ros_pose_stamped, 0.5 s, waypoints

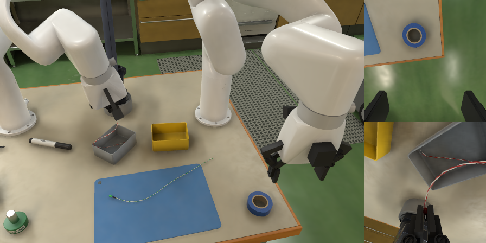R 153 11 123, -32 9 -94, 37 -90 -21, 5. L 486 418 191, 0 0 -100, 0 100 0, 89. Camera 863 149 662, -76 7 -65, 8 100 1
right_pose: {position: {x: 0.1529, y: 0.0105, z: 0.1233}, orientation: {x: -0.964, y: -0.204, z: 0.148, w: 0.080}}
right_gripper: {position: 0.0046}
left_pose: {position: {x: 0.4860, y: 0.4178, z: 0.1909}, orientation: {x: 0.000, y: 1.000, z: 0.001, w: 0.001}}
left_gripper: {position: 0.0890}

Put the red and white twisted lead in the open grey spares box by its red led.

right_pose: {position: {x: 0.1676, y: 0.0102, z: 0.1009}, orientation: {x: -0.867, y: -0.459, z: 0.192, w: 0.023}}
right_gripper: {position: 0.0002}
left_pose: {position: {x: 0.4860, y: 0.4178, z: 0.1908}, orientation: {x: 0.000, y: 1.000, z: 0.000, w: 0.000}}
